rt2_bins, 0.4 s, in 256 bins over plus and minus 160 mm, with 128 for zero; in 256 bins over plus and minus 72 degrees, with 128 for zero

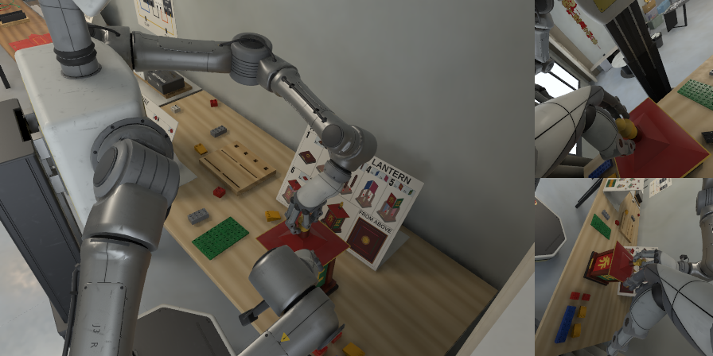R 288 -433 332, 42 -31 -85, 37 92 -15, 104, tips 9 -10 133, 25 112 135, 7 113 135, -11 113 131. L 419 -224 274, 0 1 -100, 100 1 0, 40, tips 14 -23 134, 26 -78 136, 7 -79 136, -10 -43 68. Base. Camera -26 -752 1031, 40 63 -67, 85 -53 1

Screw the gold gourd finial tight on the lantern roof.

0 128 129 128 128 128 128 0 128 128 128 128 128 128 128 128 128 128 128 128 128 128 128 127 127 201 182 129 123 128 128 132 128 128 132 128 128 128 129 128 128 128
